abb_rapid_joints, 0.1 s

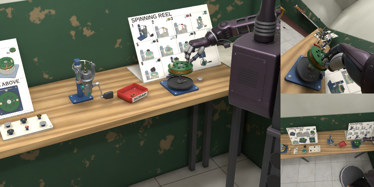R joints 99 76 -117 103 158 -30 -82, 482 -219 879, 24 40 -89, 46 76 46, 1, tips 12 33 103, 21 51 106, 5 43 105, -9 36 47, -18 35 43. Torso joints 561. Base. Camera -499 1139 1620, 60 -64 -48, -74 -68 -2
MoveAbsJ [99.0,75.6,-116.6,102.9,157.9,-30.5,-81.7], vmax, fine, tool0;
g_MoveTo 0.9;
Set_thumb [12.4,33.3,103.3];
Set_index [20.7,50.9,105.9];
Set_middle [4.5,42.7,104.7];
Set_ring [-8.9,35.9,47.0];
Set_little [-18.5,35.5,43.0];
Set_torso [560.6];
Set_base [0.0,0.0,0.0];

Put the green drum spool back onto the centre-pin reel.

MoveAbsJ [96.6,75.2,-115.4,102.1,159.7,-30.6,-84.4], vmax, fine, tool0;
g_MoveTo 0.0;
Set_thumb [15.9,44.4,99.2];
Set_index [17.9,38.0,101.0];
Set_middle [4.6,42.4,104.5];
Set_ring [-8.6,35.6,47.2];
Set_little [-18.1,35.5,43.1];
